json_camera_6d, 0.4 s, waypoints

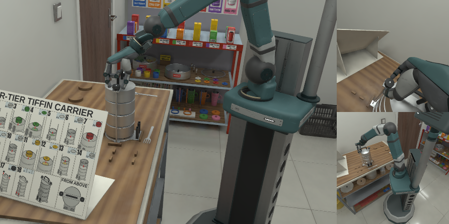R -179 -95 1223, -10 98 20, -99 -11 5, 19, tips 15 23 124, 15 70 125, 6 44 74. Base. Camera 1620, 6 -89 -45
{"arm": {"position": [-0.179, -0.095, 1.223], "rotation": [-0.072, 0.191, -0.979, -0.993, -0.109, 0.052], "gripper": 0.019, "thumb": [0.015, 0.023, 0.124], "index": [0.015, 0.070, 0.125], "middle": [0.006, 0.044, 0.074]}, "base": [0.000, 0.000, 0.000]}

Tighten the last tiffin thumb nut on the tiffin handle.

{"arm": {"position": [-0.179, -0.093, 1.221], "rotation": [0.472, 0.580, -0.664, -0.865, 0.160, -0.476], "gripper": 0.018, "thumb": [0.015, 0.024, 0.124], "index": [0.015, 0.069, 0.125], "middle": [0.006, 0.044, 0.075]}, "base": [0.000, 0.000, 0.000]}
